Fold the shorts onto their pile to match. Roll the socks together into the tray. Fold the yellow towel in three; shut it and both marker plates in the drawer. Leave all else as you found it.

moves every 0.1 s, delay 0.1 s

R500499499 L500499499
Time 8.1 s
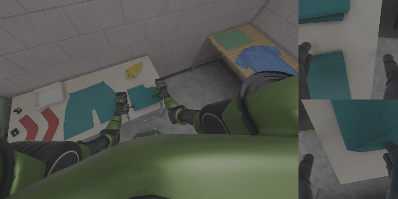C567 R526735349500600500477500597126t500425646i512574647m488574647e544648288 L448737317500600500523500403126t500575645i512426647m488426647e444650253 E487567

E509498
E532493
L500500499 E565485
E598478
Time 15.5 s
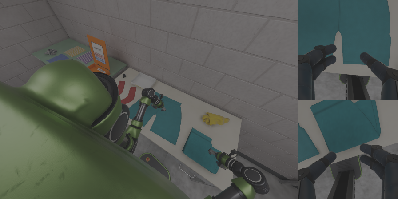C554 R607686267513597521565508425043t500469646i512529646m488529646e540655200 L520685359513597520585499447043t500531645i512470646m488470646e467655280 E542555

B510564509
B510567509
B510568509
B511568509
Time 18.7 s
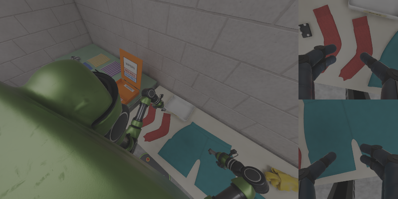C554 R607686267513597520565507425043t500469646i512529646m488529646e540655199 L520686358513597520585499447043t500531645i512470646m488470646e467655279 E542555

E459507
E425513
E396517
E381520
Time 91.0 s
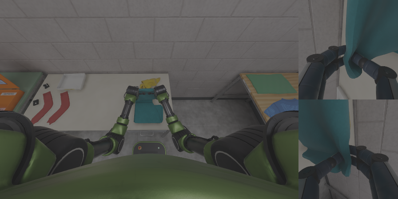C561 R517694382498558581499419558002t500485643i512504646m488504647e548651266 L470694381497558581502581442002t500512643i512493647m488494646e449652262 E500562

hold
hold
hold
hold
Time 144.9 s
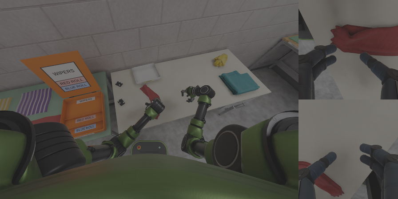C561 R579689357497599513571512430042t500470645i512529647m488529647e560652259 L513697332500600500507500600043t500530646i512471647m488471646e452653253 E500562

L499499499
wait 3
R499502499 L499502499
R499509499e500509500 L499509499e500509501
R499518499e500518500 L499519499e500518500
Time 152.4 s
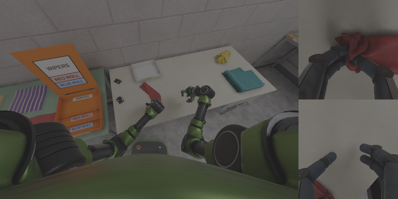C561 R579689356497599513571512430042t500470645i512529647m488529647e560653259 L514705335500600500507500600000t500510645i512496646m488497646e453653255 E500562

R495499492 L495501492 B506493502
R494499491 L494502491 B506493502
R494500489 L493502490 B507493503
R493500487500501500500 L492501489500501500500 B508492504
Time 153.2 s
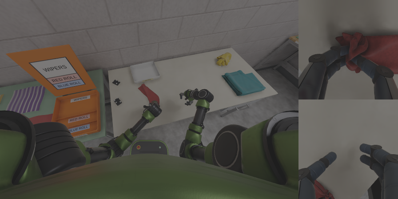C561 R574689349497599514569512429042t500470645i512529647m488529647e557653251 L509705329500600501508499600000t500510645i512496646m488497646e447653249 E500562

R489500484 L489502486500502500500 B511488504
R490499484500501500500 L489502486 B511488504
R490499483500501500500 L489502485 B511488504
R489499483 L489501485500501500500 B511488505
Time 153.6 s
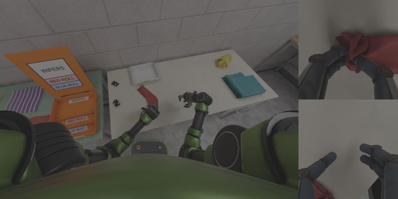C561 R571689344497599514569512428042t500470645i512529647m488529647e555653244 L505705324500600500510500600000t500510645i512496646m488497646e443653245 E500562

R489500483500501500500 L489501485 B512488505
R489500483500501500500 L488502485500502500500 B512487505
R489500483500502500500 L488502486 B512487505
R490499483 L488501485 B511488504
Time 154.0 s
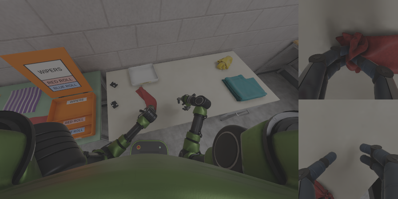C561 R567689338498599514568512427042t500470645i512529647m488529647e553653238 L502705319500600501511499599000t500510645i512496646m488497646e439653240 E500562

R490499484 L489501486500501500500 B511489504
R490499484500501500500 L489501486 B510489504
R489500485 L489502487499501500500 B510489504
R490500486 L489502487 B510489504
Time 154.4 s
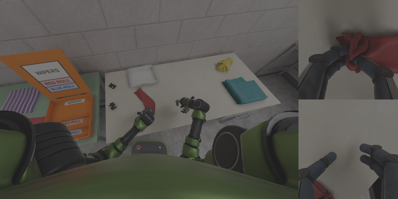C561 R564689332498599514566512426042t500470645i512529647m488529647e551652231 L498704314500600501512499599000t500510645i512496646m488497646e434652236 E500562

R491500486500501500500 L490502488500501500500 B510490504
R492499487 L491502488500501500500 B509491504
R492499488 L491501489 B508492503
R492499489500501500500 L492501490500501500500 B507492503
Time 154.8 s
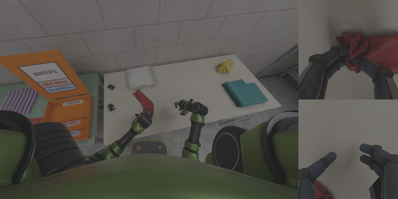C561 R561689327498599514566512426042t500470645i512529647m488529647e549651225 L494705310500600500514500599000t500510645i512496646m488497646e430651232 E500562

R493500490 L493502491 B506493503
R495500491 L494502492 B505494502
R495500493 L494501493 B505495502
R496499494 L495501494 B504496502
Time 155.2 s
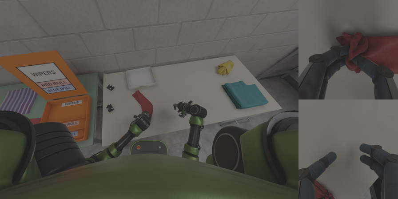C561 R559689324498599513565512425042t500470645i512529647m488529647e548649221 L492705308500600501514499599000t500510645i512496646m488497646e428650230 E500562

R497499496 L496502496 B503497501
R498500497 L497502497500501500500
R498500497 B501499500
hold
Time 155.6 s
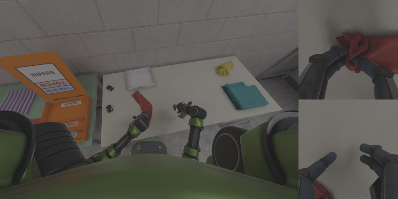C561 R558689323498599514565512425042t500470645i512529647m488529647e548649220 L491705307500600501515499599000t500510645i512496646m488497646e426650228 E500562

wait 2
L500500500
hold
L500499500499500500500
L500495501494500501500
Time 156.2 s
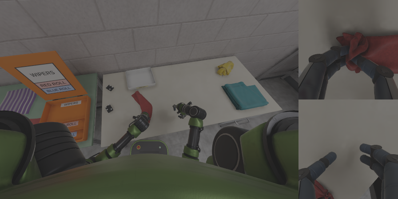C561 R557689323498599514565512425042t500470645i512529647m488529647e548649220 L491704307500600501515499599000t500510645i512496646m488497646e427650229 E500562

L500491502489500502500
L501489505486500502500
L502489506485500502500
L502489508484500503500
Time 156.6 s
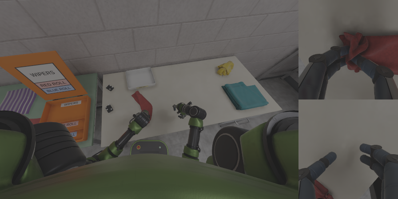C561 R557689323498599514565512425042t500470645i512529647m488529647e548649220 L491702307499599488515512598000t500510645i512496646m488497646e434652233 E500562

L501490509484500503500
L501490511484500503500
L502492511485500502500
L502493512485500502500
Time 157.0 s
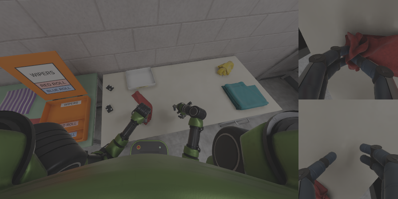C561 R557689323498599514565512425042t500470645i512529647m488529647e548649220 L491698310495595468514532594000t500510645i512496646m488497647e443653244 E500562

L502495512485500503500
L502496513485500503500
L502498513485500503500
L502500512485500502500
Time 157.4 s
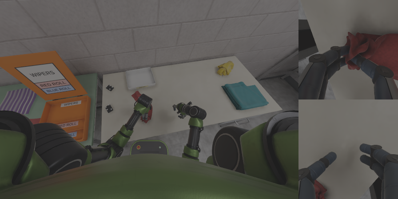C561 R557689323498599514565512425042t500470645i512529647m488529647e548649219 L492696315493587451513549586000t500510644i512496646m488497647e450653255 E500562

L501502511485500502500
L501504510485500502500
L501505509485500502500
L501507507485500502500
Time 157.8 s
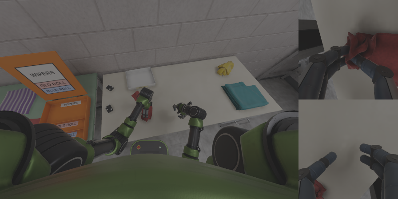C561 R557689323498599514565512425042t500470645i512529647m488529647e548649219 L493697318491576435511565575000t500510644i512496646m488497647e456651267 E500562

L501509506485500502500
L501510504485500503500
L500510503487500502500t500470481
L500506501492500501500
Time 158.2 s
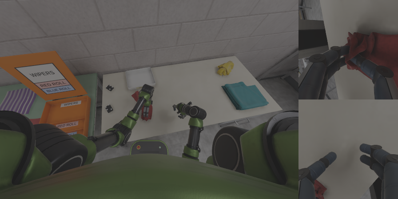C561 R557689322498599514565512425042t500470645i512529647m488529647e548649219 L493701320488560421509580559000t500510644i512496646m488496647e460647277 E500562

hold
hold
hold
hold
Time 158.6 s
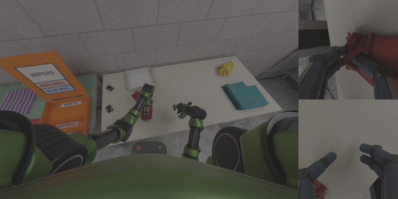C561 R557689322498599514565512425042t500470645i512529647m488529647e548649219 L493701320488557419509582557000t500510644i512496646m488496647e460647278 E500562

L500499500t500472482i500522486m500524485
L500497501t500486492i500508494m500509493
L500496502t500510500i500485500m500485500
L500495502t500524502i500475501m500476500
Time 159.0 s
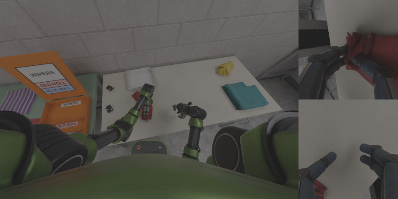C561 R557689322498599514565512425042t500470645i512529647m488529647e548649219 L493701321488558419509582557000t500510643i512492646m488493646e461646278 E500562

L500495502t500527502i500472500m500471500
L500495502i500481500m500480500
L500496503t500514500i500492500m500491500
L500497503t500512501
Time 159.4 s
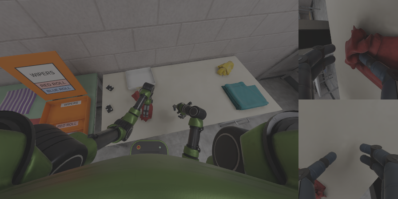C561 R557689323498599514565512425042t500470645i512529647m488529647e548649219 L493699322488558419509582557047t500531644i512467646m488467646e461646280 E500562

L500497503t500511501
L500497503t500510501
L500496502
L500496502
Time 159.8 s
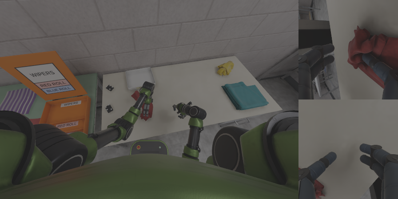C561 R557689323498599514565512425042t500470645i512529647m488529647e548649219 L494697323488558419509582557053t500536645i512467647m488466647e461646280 E500562

Lt500506501
Lt500504501
Lt500502501
Lt500501501
Lt500500501
L499500499t500499500
L499497499505500500500
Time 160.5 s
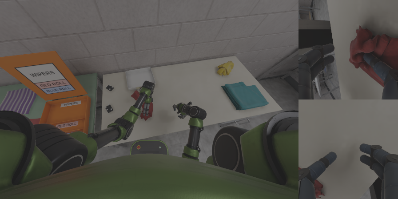C561 R557689322498599514565512425042t500470645i512529647m488529647e548649219 L494697324488558419509582557054t500537646i512467647m488466647e461645281 E500562

L499495498510501499500t500499499
L499493498514501498500
L500492497516500497500t500499500
L500492498517500497500t500498500
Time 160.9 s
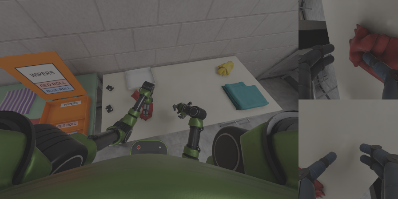C561 R557689322498599514565512425042t500470645i512529647m488529647e548649219 L493695324489569429510572569053t500536646i512467647m488466647e459648274 E500562

L499493497518500497500
L499495498519500497500
L499496497520500497500
L499497496521500497500
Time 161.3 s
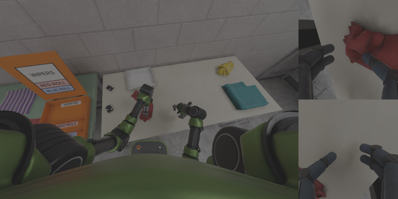C561 R557689322498599514565512425042t500470645i512529647m488529647e548649219 L493693324492584447513554583051t500534646i512467647m488466647e455651264 E500562

L499498494522500497500
L498499492522500497500
L498500490521500496500
L497500488520501496500
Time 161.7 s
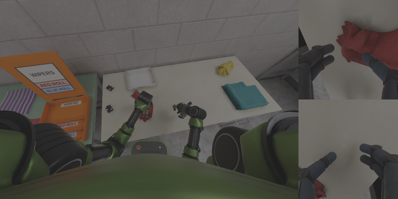C561 R557689323498599514565512425042t500470645i512529647m488529647e548649219 L493693322495596472514529595051t500534646i512467647m488466647e448653250 E500562

L497501487519500497500
L497501487518500497500
L497502487517500497500
L497502488516500497500
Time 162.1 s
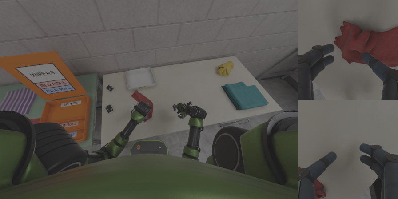C561 R557689323498599514565512425042t500470645i512529647m488529647e548649220 L492694318499600494515506599051t500534646i512467647m488466647e438653238 E500562

L498502489515500498500
L499502492510500498500
hold
hold
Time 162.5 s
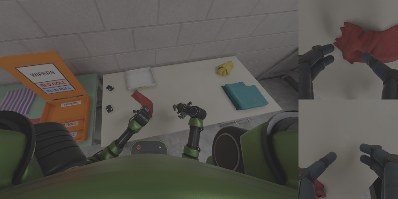C561 R558689323498599514565512425042t500470645i512529647m488529647e548649220 L492694316501600508515492599051t500534646i512467647m488466647e431651231 E500562

hold
hold
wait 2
L499500500 B499500500
L499500502 B498499500
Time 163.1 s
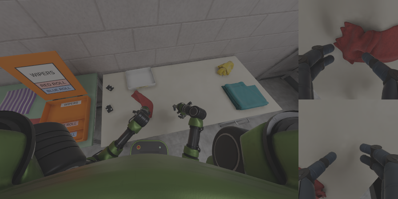C561 R557689323498599514565512425042t500470645i512529647m488529647e548649219 L492695316501600508515492599051t500534646i512467647m488466647e431651231 E500562

L499499503 B496499500
L499499505 B495499500
L499499506 B494499500
L498500507 B493499500
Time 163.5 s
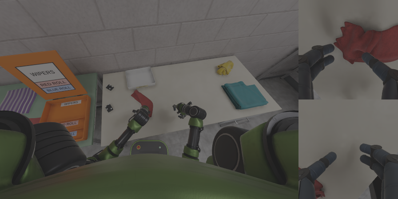C561 R557689323498599514565512425042t500470645i512529647m488529647e548649220 L492694318502600508515492599051t500534646i512467647m488466647e432651232 E500562

L498500508 B492499500
L498500510 B491498500
L498499511 B489498500
L498499513 B488498500
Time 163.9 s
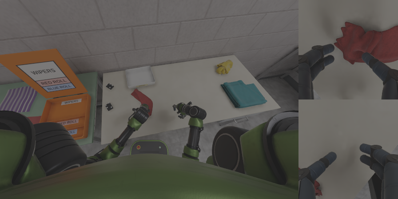C561 R558689323498599513565511425042t500470645i512529647m488529647e548649219 L491695321501600508515492599051t500534646i512467647m488466647e434652233 E500562

L497499513 B488498500
L496499514 B487498500
L497499516 B486498500
L497499517 B486497500
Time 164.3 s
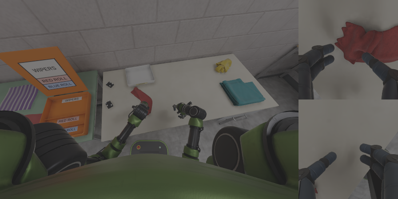C561 R557689323498599514565512425042t500470645i512529647m488529647e548649219 L490694327501600508515492599051t500534646i512467647m488466647e437652235 E500562

L497500517 B485497500
L497500517 B485497500
L496499518 B484497500
L496499518 B484497500
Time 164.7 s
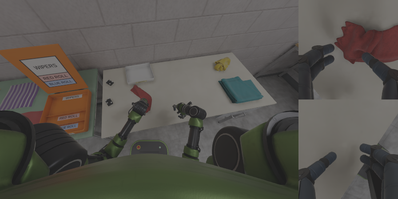C561 R557689323498599514565512425042t500470645i512529647m488529647e548649219 L488695333501600508515492599051t500534646i512467647m488466647e440653239 E500562

L496499519 B483497500
L496499519 B483497500
L496500519 B483497500
L496499519 B483497500
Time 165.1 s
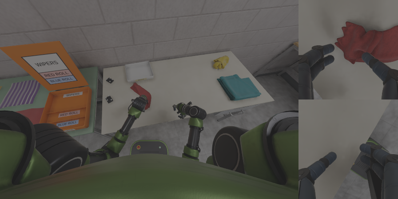C561 R557689323498599514565512425042t500470645i512529647m488529647e548649220 L487695342501600508515492599051t500534646i512467647m488466647e443653245 E500562

L496500520 B483497500
L496499519 B484497500
L497499519 B484497501
L496499518 B484497501
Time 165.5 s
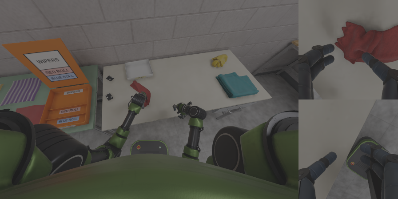C561 R557689323498599514565512425042t500470645i512529647m488529647e548649220 L486695348501600508515492599051t500534646i512467647m488466647e446653249 E500562

L496499518 B484497500
L496499516 B485498500
L497499516 B486498500
L497500516 B487497500
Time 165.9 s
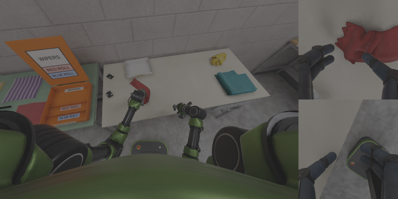C561 R557689323498599514565512425042t500470645i512529647m488529647e548649220 L484694354501600508515492599051t500534646i512467647m488466647e448653254 E500562

L497500515 B487497500
L498499514 B488498500
L497499512 B489498500
L497499512501500500500 B490498500
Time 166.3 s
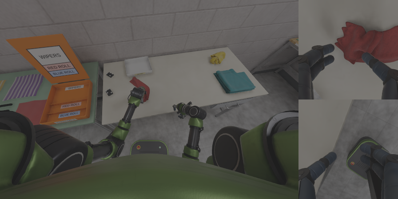C561 R557689323498599514565512425042t500470645i512529647m488529647e548649220 L484695360501600508515492599051t500534646i512467647m488466647e449653258 E500562

L497500510 B491499500
L498500509 B492499500
L498499508 B493499500
L499499506 B494499500
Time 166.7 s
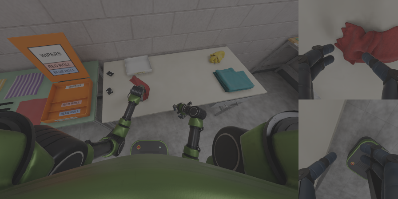C561 R557689323498599514565512425042t500470645i512529647m488529647e548649219 L483695363501600508515492598051t500534646i512467647m488466647e450652261 E500562

L499499504 B495499500
L499499503 B497499500
L499499502 B498499500
hold
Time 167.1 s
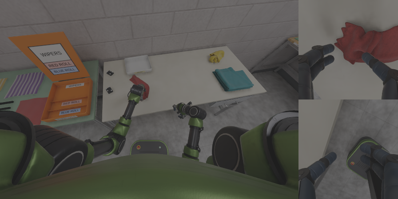C561 R557689323498599514565512425042t500470645i512529647m488529647e548649220 L483695365501600508515492599051t500534646i512467647m488466647e451652263 E500562

hold
hold
L498499499500495500500t500495500i500508500m500507500
L496500499499490500500i500510500m500511500
L495500499498487500500t500495500i500505500m500505500
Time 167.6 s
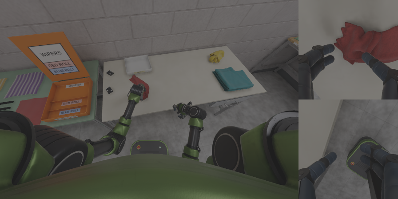C561 R557689323498599514565512425042t500470645i512529647m488529647e548649219 L482695365501600508512492599045t500532646i512470647m488470647e451652262 E500562

L494500500498485500500t500494500i500505500m500505500
L494500500498484500500t500494500
L494501499498483500500t500492498i500507499m500507499
L494501499498483500500t500498500i500501500m500501500
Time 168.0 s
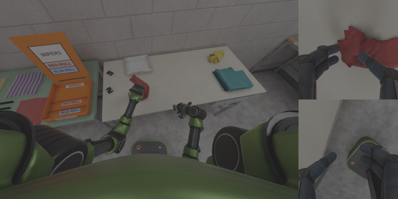C561 R557689322498599514565512425042t500470645i512529647m488529647e548649219 L480695365500600506493494600032t500525646i512477647m488476647e452651264 E500562

L495501499498482499500
L495501500498481499500
L496501500498480500500
L496502500498479500500
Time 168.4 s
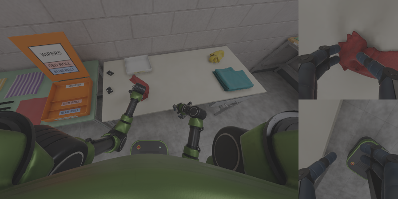C561 R557689323498599514565512425042t500470645i512529647m488529647e548649219 L478696365500600503471497596030t500524646i512477647m488477646e453651267 E500562

L498502499498479500500
L498502499498479500500
L499502499499480500500
L499502499499480500500
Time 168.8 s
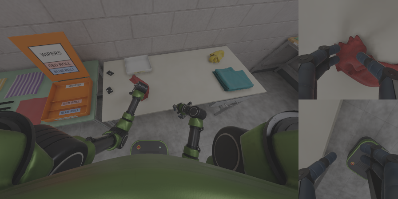C561 R557689322498599514565512425042t500470645i512529647m488529647e548649219 L478697365500600500447500585030t500524646i512477647m488477647e455650270 E500562

L500503499500481500500
L500503499500482500500
L500504499500483500500
L500503500500483500500
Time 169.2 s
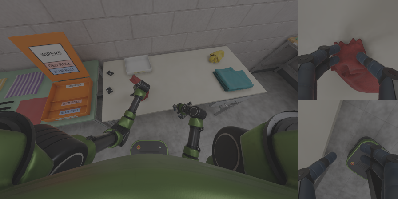C561 R557689322498599514565512425042t500470645i512529647m488529647e548649219 L478698365500600500429500570030t500524646i512477647m488477647e457649273 E500562

L500503499500484500500
L500503499500485500500
L499503499500487500500
L499502499500491500500
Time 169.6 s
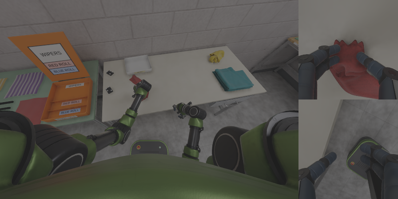C561 R557689322498599514565512425042t500470645i512529647m488529647e548649219 L478699365500600501416500555030t500524646i512477647m488477647e458648276 E500562

L499501499
hold
hold
L500503500
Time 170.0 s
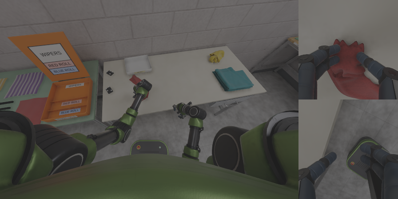C561 R557689322498599514565512425042t500470645i512529647m488529647e548649219 L477700365500600501413500550030t500524646i512477647m488477647e458647277 E500562

L501507500499500501500
L501509501
L501509501
hold
